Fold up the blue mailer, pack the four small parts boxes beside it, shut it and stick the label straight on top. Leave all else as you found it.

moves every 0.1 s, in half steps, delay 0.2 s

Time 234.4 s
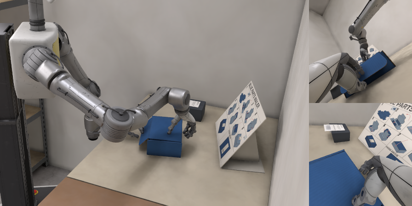C525 R537708619464592513586528542077t511504634i525597636m506598635r488598631e472656537 L491718630579561495440580504018t516465635i525430636m506433636r489432631e418705719

R493500497500504500500t500501500 L501494503500502496500t501495500i500507500m500506500r500505500
R497500501499502502500 L499494502501500494500t500499500i500505499m500501500r500504500
R502498501497498505500 L499494502t501492498i499508498m500503499
R504494502495496511500 L502492501501500498500t501485495i498510497m500505498
R504492502494496517500 L511480501t501486495r500505500
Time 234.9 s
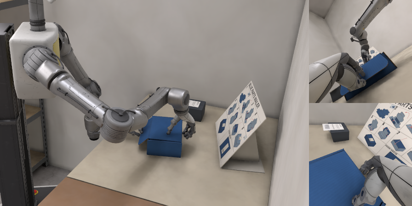C525 R537708619461591512586532541077t511504634i525597636m506598635r488598631e472656537 L491716630581558494443582505002t517458634i525439635m506439635r489439631e418705720

R505490504492494521500 L520470501t500491497r499500500e524488501
R505490504491492522500t500499500 L522462500t499507502i501498501m500497501r500499500e529484500
R505492504492492521500i501495500 L521462499t498508502
R500494504496496513500i501493500 L513472500t499507502
R496496503497498505500i501491500 Lt500501500m500499501
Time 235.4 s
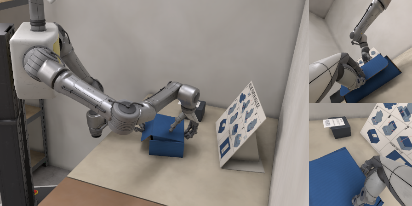C525 R538706619445583504577549542080t511504634i524603635m506598635r488598631e479651546 L496709630581558494442582505007t516464635i525440635m506440635r489439631e423703720

Ri501490501 Lt501497499
Ri501489501 Lt501495499
Lt501492499
R494498504499498502500i501489501 Lt502491498
R496498503498496508500i501488502 L505492503500500496500t502489498
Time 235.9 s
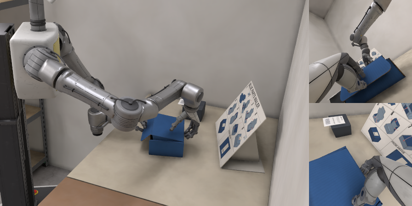C525 R539705618444583503576550542079t511504634i524602634m506598635r488598631e480650548 L496709630581558494442582505011t516467636i525440635m506439636r489439631e423702720

R500496504495494515500i501487502 L511486501500500491500t502489497
R504494506493494519500 L515474501498500490500t502489497
R504494506492492521500 L515464501499500493500
R502494505493492519500i502489500 L515456501t502490497
R500494504495494515500 L518454500t502490497
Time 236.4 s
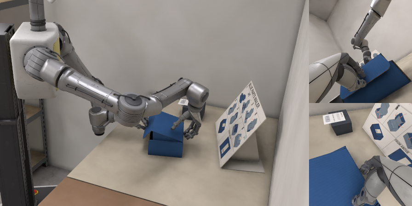C525 R540705619433574497566562542078t511504634i524599636m506598635r488598631e484647557 L499703629584554493447584504006t516462635i525439636m506439635r489439631e425701720

R498494504495496511500i501488500 L522458500t502490497e527482500
R496492503496496509500 L525464499t502489497
L525480499
L524498501i500502499
L522508500500500500500t500502500
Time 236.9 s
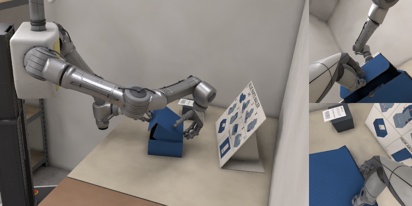C525 R540704619427568493560568541077t511504634i525597635m506598635r488598631e487645565 L504696629584553493447585504000t518454633i525441635m506440635r489439631e430698719

L522510500499500502500t499505502i500498501
Ri501491500 L515508501t499505501
L506502501501500503500t499504501i500498501
Ri501492501 Li500497501
Ri500493501 Li501497501
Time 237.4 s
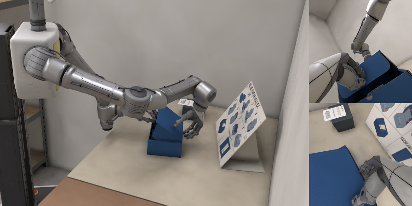C525 R540704619427568493560568541077t511504634i525596635m506598635r488598631e487645565 L508698629584554493446584505001t517458634i524442635m506440635r489439631e431698718

L501500503i501496501m501499500
R491500500503500493500i500494500 L496506503
R487502498508504484500 L492512503m501498500
R484502497509506478500 L488514501499500502500i501496501m500499500
R484502497509506478500i500496500 L489514499m499500500
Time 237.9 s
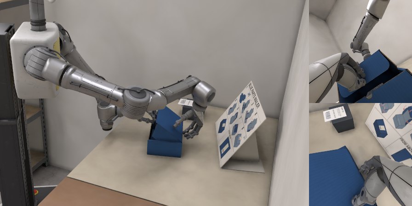C525 R540704619431573495565564542076t511504634i525595636m506598635r488598631e485646560 L507699629583555493445584505003t517459634i525440635m507439635r489439631e430698718

R485506499508506479500t500501500i500498500 L490514502501500503500
R487508500509506482500 L494512504i501496502e501500503
R487508500509504482500i500501500 L494508504i500496502e504498502
R487508500509504482500t500503501i500502500 L495502502i500495502m500497502
R487510500506504487500i500503500e484510473 Lm500496502
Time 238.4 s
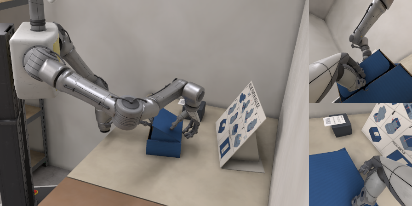C525 R538705619445584503577549542076t511502633i525593636m506598635r488598631e480650547 L504703629583556493444583505001t517459634i525441635m506442634r489439631e429699719

Ri500504500 Lm501495503
Rt500503500 Lm501493503
hold
L500496500m501492503
R490508502503502493500 L494494499499500502500i502495501m501491503
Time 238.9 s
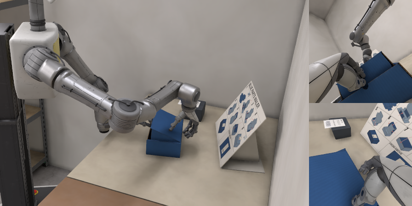C525 R538705619449586506579545542078t511503634i525597636m506598635r488598631e478650544 L504703629582556494444583505001t517459634i524440635m506443634r489439631e428699719

R488510501503504490500t501504501 L487494500500500504500
R488510501504504487500 L481488502500500509500i502494502m500492503
R488512501507504486500 L477480502501500516500
R488510501509506482500 L474472503502500523500m500497501
R488508501507506481500 L474464503501500529500i499500500m500503499e505500489
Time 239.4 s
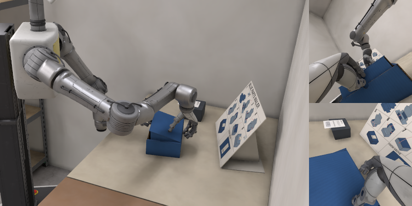C525 R537707619456589509583537542077t511504634i525597636m506598635r488598631e476652540 L499701629577563494437577505008t517459634i526435637m507434638r489439631e426700719

R488508501507506481500 L476458504502500532500i499504499m500505498e513496482
R490508502507506481500 L479454503504500533500i499505498m500505498e517494473
R490510502509506482500 L484456501504500533500e521492466
R490508502509506482500 L488458501502500532500e524490463
R490508502 L493472501501500521500e517492475
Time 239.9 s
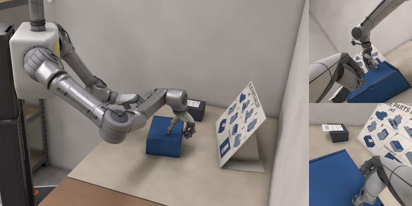C525 R536708619471594516590521539077t511504634i525597636m506598635r488598631e470657534 L494691630555583495417555507003t517459634i525440635m507439635r489439631e429700714

R492512503503502495500 Le508496488
hold
L498500504500498500500
hold
hold
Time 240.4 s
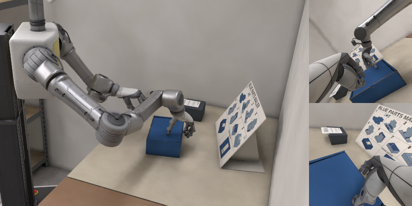C525 R536707619473595517590519539077t511504634i525597636m506598635r488598631e469657532 L493689630550587496413550507003t517459634i525440635m507439635r489439631e431699710

R499504502501502503500 L517502539499504497500t500502500i500498500m500498500r500498500
R509492500499504506500 L536508577499506497500t499505500i500494500m500495500r500495500
R515472501497504507500 L545512600499506497500t499508500i500491500m500491500r500491500e484480612
R511452501497504505500t500499499 L544512601499508497500t498510500i500490500m500490500r500490500e481472613
R504438497498502504500 L542510598500508496500e477470609
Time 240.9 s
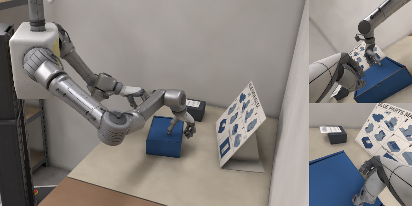C525 R538706618469594516590524537075t511506634i525597636m506598635r488598631e471655534 L499691642550586494414551510012t516464634i525435635m507435635r489434631e429697725

R498432495499500502500t500498500 L543510596500508496500e472468600
R494438486502496501500 L542508593498506495500e469464592
R486454473505494498500t500499500 L543510596499506497500
R478472454510492494500 L543512596499506497500
R470486439511492490500 L544512597499508497500
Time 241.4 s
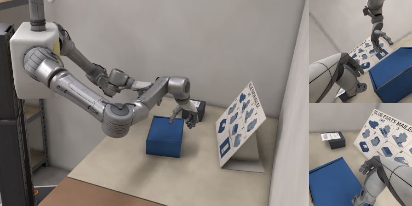C525 R538691615467593517589525538077t511504634i525597636m506598635r488598631e472647531 L511694667552585490417553515027t515471634i525428635m507428635r489427631e422688750

R467496431514490489500 L544512594500508496500e471460564
R467500431514490489500 L543510596500506496500e475460557
R467500431514490489500 L543512596497506496500e476466546
R465500430514490489500 L544510597497506496500e479468539
R465500430514488489500 L543512596500506496500
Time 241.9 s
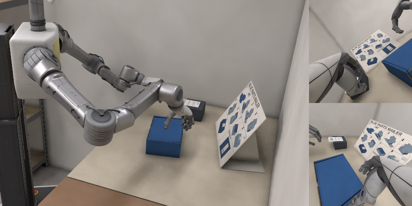C525 R530690598475594525587510548077t511504634i525597636m506598635r488598631e456646512 L523698692554583486419555520027t515471634i525428635m507427635r489427631e414678767

R469500434513490491500 L540510588500506496500
R481500457507494495500 L524506556
R492500485503498499500 L507502521
hold
hold
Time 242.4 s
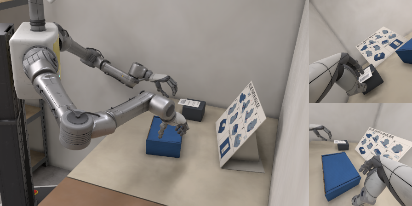C525 R524690586480593532584500554077t511504634i525597636m506598635r488598631e443643502 L532700709555582483421557523027t515471634i525428635m507427635r489427631e411673772

L498496499
hold
R496498498
hold
hold
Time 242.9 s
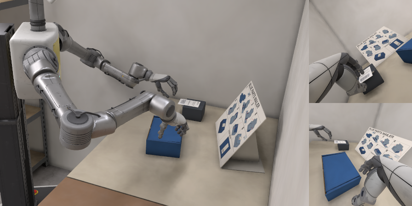C525 R524690586480593532584500554077t511504634i525597636m506598635r488598631e443643502 L532700709555582484421557523027t515471634i525428635m507427635r489427631e411673772

R497498501
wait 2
Le501506494
Le494524484
Le491542473
L498500499e489548468
Le489548463
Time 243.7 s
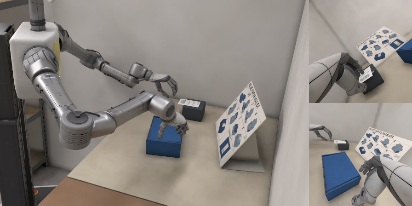C525 R524690586480593532584500554077t511504634i525597636m506598635r488598631e443643502 L532700709555582483421557523027t515471634i525428635m507427635r489427631e409678769

Le492534472
hold
hold
Rt500503500m500498500r500499500 L510520507496500485500
R497498501t501506500i500497499m500495500r500495500 L523542513493500472500
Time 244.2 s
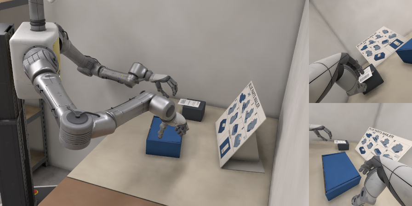C525 R524690586480593532584500554077t511504634i525597636m506598635r488598631e443642502 L532700709555582483421557523027t515471634i525428635m507427635r489427631e407684764

L530546508494500475500
Rt501506500i500496500m500495500r500495500 L536528499496500485500
Rt501505500i500494500m500495500r500495500 L541512493497500492500
Rt501505500i500494500m500495500r500495500 L540504490
Rt501504500i500495500m501495500r500495500 L534498490
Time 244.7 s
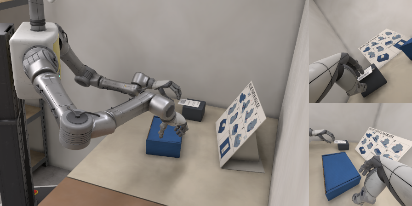C525 R524690586480593532584500554062t512512634i525591635m506590635r488591631e443642502 L542708709567571480432570521027t515471634i525428635m507427635r489427631e407696750

Rt501504500i500495500m501495500r500495500 L523498493
Rt501504500i500495500m500495500r500495500 L512496497
Rt501504500i500495500m500495500r500495500
Ri500495500m500495500r500495500
Rt500503500i500496500m500495500r500495500
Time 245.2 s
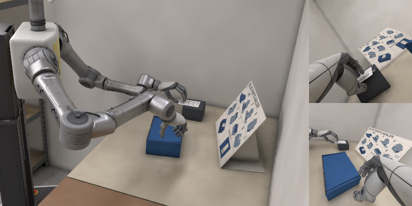C525 R524690586480593532584500554049t513518634i525584635m506583635r489584631e443642502 L547707708567571480432570521027t515471634i525428635m507427635r489427631e413696747

Rt500503500i500495500m500495500r500495500
Rt500503500i500496500m500495500r500495500
Rt501503500i500496500m500495500r500495500 Lt500498500m500502500r500501500
Rt500503500i500496500m500495500r500495500 Lt501494500i500504500m500505500r500505500
Rt500503500i500496500m500495500r500495500
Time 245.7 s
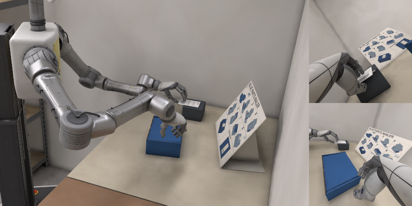C525 R524690586480593532584500554037t514522634i525576635m507574635r489575631e443642502 L547707708567571480432570521025t515470634i525428635m507428635r489427631e413696747

Rt500503500i500496500m500495500r500495500 Lt501495500i500504500m500505500r500505500
Rt501503500i500496500m500495500r500495500 Lt501496500i500504500m500505500r500505500
Rt500503500i500496500m500495500r500495500 Lt501496500i500504500m500505500r500505500
Rt501503500i500496500m500495500r500494500 Lt501496500i500504500m500505500r500505500
Rt500503500i500496500m500495500r500494500 Lt501496500i500504500m500505500r500505500
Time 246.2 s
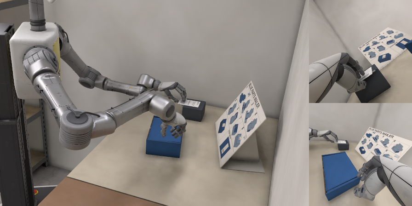C525 R524690586480593532584500554026t515526634i525571635m507567635r489568632e443642502 L547707708567571480432570521011t516463634i525434635m507436635r489435631e413696747

Rt501504500i500496500m500495500r500494500 Lt501496500i500504500m500505500r500505500
Ri500496500m500495500 Lt500501500i500505500m500500499r500505500
Rt501504500i500496500m500497500 Li500505500r500505500
Rt501504501i500496500 Li500503500
Rt501504501i500495500 Lt502484495i498506497m499506498
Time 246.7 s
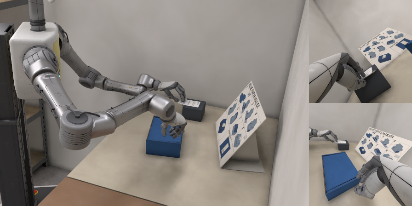C525 R524690586480593532584500554015t515531634i525565635m507560635r489561632e443642502 L547707708568571480432570521006t516462635i525440636m507438635r489443632e412696747

Rt501504500 Lt504468487i497513494m499510497r500504498
Rt501506500 Lt506457478i496520490m499513495r500507497
Rt501506500 Lt504466483i497519491r500508496
Rt501505500 L498506499t503469483i496520490m499514493r500509496
Rt500504498i499497499m500498499 Lt503469483m499515492r500510495
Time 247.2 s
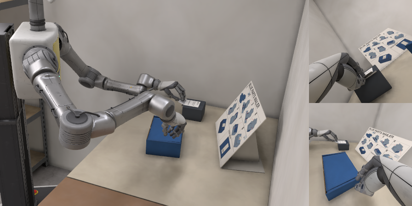C525 R524690586480593532584500554004t517539634i525560635m507560635r489561632e443643502 L547706708568570480433571521000t518454633i526441635m506440635r488443632e413696747

Rt500501500i500500501m500499500 Lt503468483i494520490
Ri500501500m500501500 Lt503468482
Rm500501500 Lt503467482r501508496
Rm500501500 Lt503468482
Lt503468482
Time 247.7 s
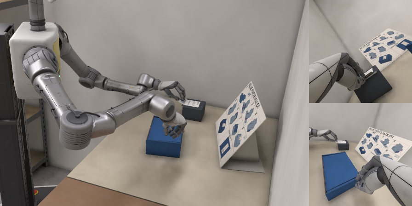C525 R524690586480593532584500554003t517541634i525560635m507560635r489561632e443643502 L547706708568570480433571521000t518454633i522442634m506441635r488444631e413696747

Lt503468482
Lt502468483
Lt502468483
Lt502468483
L496498500t502469483
L490486502t501469483
L485474504t501469483m500514492
L480464506501498503500t501468483r500506497
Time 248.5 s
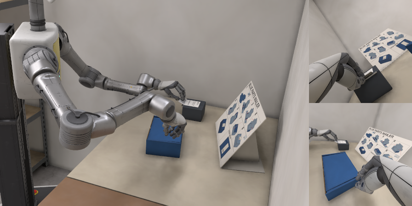C525 R525690586480593532584500554003t517541634i525560635m507560635r489561632e443643502 L547705708568571480433571521000t518454633i522443634m506443634r489445631e413695748

L481458507502500505500t501469483i499521490m499511494r500503499
L481456507502500510500t500470484r500499501
L479452507503500512500t500470484
L472448507504500515500t500470484i499522489
L471440501504500515500t499470484
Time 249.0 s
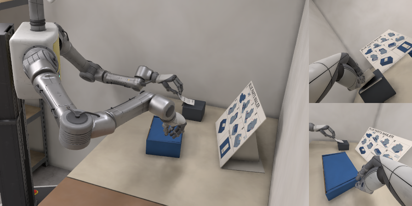C525 R524690586480593532584500554003t517541634i525560635m507560635r489561632e443642502 L542695709564575481428566522000t518453632i522442635m505444634r489450629e412687759

L469436490505500518500t499470484m500512494
L472438466506500516500t499470484i498521489
L477444442505500513500t499470484m501512493
L481464420502498505500t498470485
L483480405499496497500t498470485
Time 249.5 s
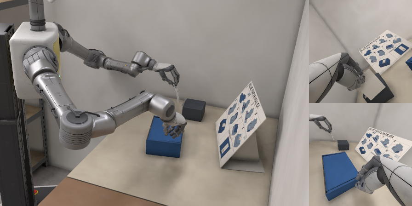C525 R524690586480593532584500554003t517541634i525560635m507560635r489561632e443642502 L535681704553584485420555524000t518453632i524442635m504444634r489450629e418673768

L483496396497494492500t498470485i497520490
L485498393498494490500t498470484e532558415
L483500392498494490500t497470484e531550413
L484500390497494492500t497470484
L485500393497496492500t497470484
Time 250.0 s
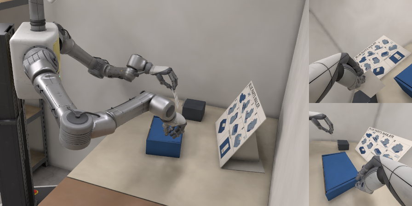C525 R524690586480593532584500554003t517541634i525560635m507560635r489561632e443642502 L531678674559580487422560519000t518453632i524443635m509443634r489450629e427685750

L485500393500496491500t497471484
L483500392500494491500t497471484m497513492e521534401
L483500392497494492500t497471484e518526402
L483500392497494492500t497471484i496519490e517518404
L483500392498496490500t497471485e527498420
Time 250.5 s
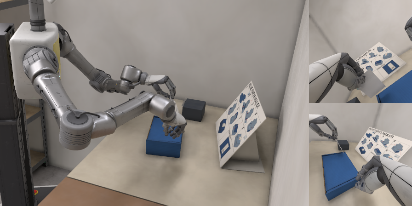C525 R524690586480593532584500554003t517541634i525560635m507560635r489561632e443643502 L528679648564576489425565514000t518453632i525443635m510444634r489450629e432695724

L483500392498496490500t497471485i496518491m496514492e530490424
L484500399497494492500t497471485i495515493e522494417
L490500433498496495500t497471485i495516492m497515491
L495498473t497471485i496519490
Lt497471485i495519491
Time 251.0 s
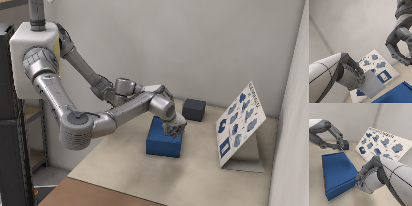C525 R524690585480593532584500554003t517541634i525560635m507560635r489561632e443643502 L525679622570571491430571510000t518453632i524442635m505444634r489450629e437695703

Lt496471485i497520490
Lt496471485i494516492r500501500
Lt496471485
R500500513 L496510505500500496500t496471485i495517491
R508502539 L491534509498500486500t496471485i494516492
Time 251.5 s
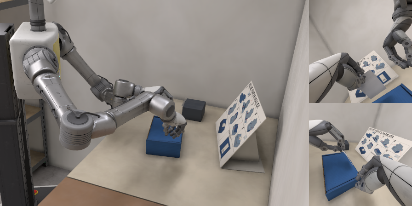C525 R524690586480593532584500554003t517541634i525560635m507560635r489561632e443643502 L525679622570571491430571510000t518453632i527443634m507443634r489450629e437695703

R512506563 L485552513497500479500t496471485i493514493r500501500
R515506571 L472552513496500476500t496471485m498516490
R513508570 L460546510497502479500t496472485i498521489m498513492e461524526
R509508569 L457542506497502483500t496472485e466518524
R504512571 L461538503498500490500t496472485r500499500e473516516
